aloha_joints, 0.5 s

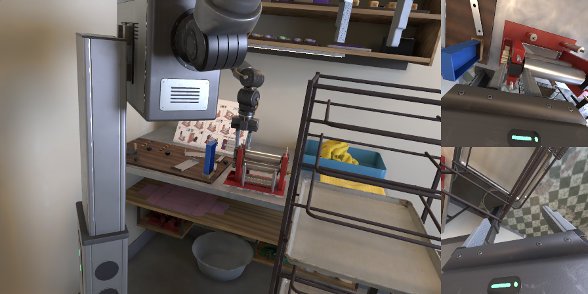R joints 8 139 21 125 -76 56 138, 300 -414 1450, 0 0 -100, 0 -100 0, 110. L joints 87 34 -114 99 -65 -7 22, 501 266 994, 0 0 -100, 75 -66 0, 36. Torso joints 927. Base. Camera -226 -862 1423, 46 83 -32, 89 -45 10
[1.511, 0.601, -1.984, 1.726, -1.132, -0.117, 0.386, 0.33, 0.148, 2.434, 0.362, 2.185, -1.331, 0.970, 2.414, 1.00, 0.927, 0.000, 0.000, 0.000]

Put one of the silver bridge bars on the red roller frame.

[1.618, 0.675, -1.971, 1.833, -1.205, -0.057, 0.456, 0.33, 0.148, 2.434, 0.361, 2.189, -1.325, 0.969, 2.420, 1.00, 0.928, 0.000, 0.000, 0.000]
